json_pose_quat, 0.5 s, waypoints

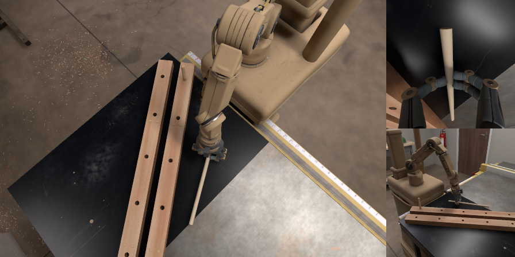R 371 133 16, 14 15 -98, -51 86 6, 6, tips 0 -12 108, 10 9 109, -10 9 109. Camera 494 240 815, -18 -25 -95, -72 70 -5
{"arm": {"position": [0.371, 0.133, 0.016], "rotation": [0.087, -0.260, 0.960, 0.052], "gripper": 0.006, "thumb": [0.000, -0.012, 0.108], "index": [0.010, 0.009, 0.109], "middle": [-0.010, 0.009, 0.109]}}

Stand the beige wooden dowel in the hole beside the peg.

{"arm": {"position": [0.359, 0.126, 0.046], "rotation": [0.106, -0.247, 0.961, 0.060], "gripper": 0.000, "thumb": [0.000, -0.003, 0.103], "index": [0.010, 0.002, 0.105], "middle": [-0.010, 0.001, 0.105]}}
